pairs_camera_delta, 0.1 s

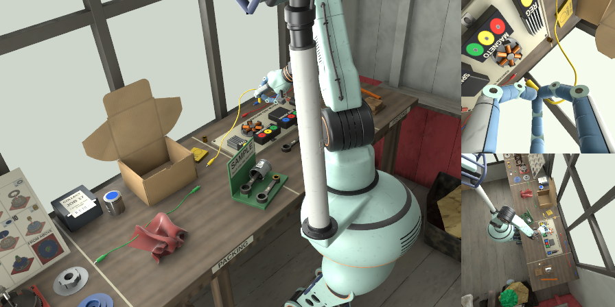R 109 -220 1580, -61 37 70, -69 -68 -24, 4, tips 0 -11 130, 9 3 133, -8 3 133. Base. Camera 947, -11 -81 -58

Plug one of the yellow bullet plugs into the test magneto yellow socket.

position x=+24 y=+42 z=+12 rotation rx=-0.4 ry=-5.3 rz=-2.9 grip=-4 thumb thumb_x=+0 thumb_y=+1 thumb_z=-1 index index_x=-8 index_y=-3 index_z=-5 middle middle_x=+7 middle_y=-3 middle_z=-6
